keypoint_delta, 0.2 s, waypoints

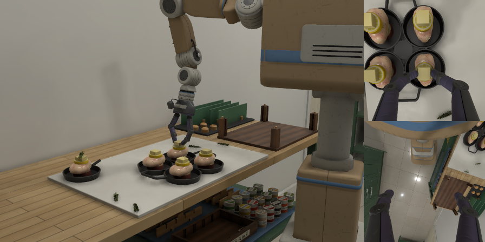R 565 8 1549, 0 100 0, -90 0 43, 126, tips 0 -74 146, 0 74 147. L -8 451 1536, -16 97 -19, -76 0 66, 24, tips 0 20 146, 0 -20 147. Base. Camera 544, 0 24 97, 100 0 0

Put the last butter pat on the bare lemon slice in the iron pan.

R500500500500500501500500501 L499505501511501489489501508t500496499i500506498 B500500500
